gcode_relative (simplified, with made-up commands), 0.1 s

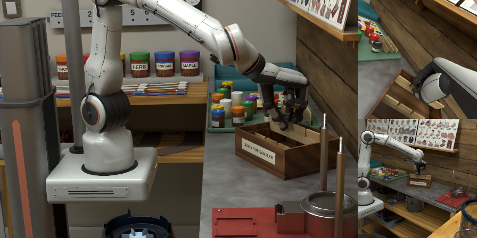R 571 -145 96, 18 10 -98, 84 50 21, 0, tips 22 56 176, 32 75 178, 10 75 177, -14 61 79, -31 59 72. Base. Camera 410 -1591 509, -8 96 -26, 100 7 -4

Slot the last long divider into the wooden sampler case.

G91 G1 X0.7 Y-0.1 Z-0.1 A-0.7 B0.9 C0.0 S0.0
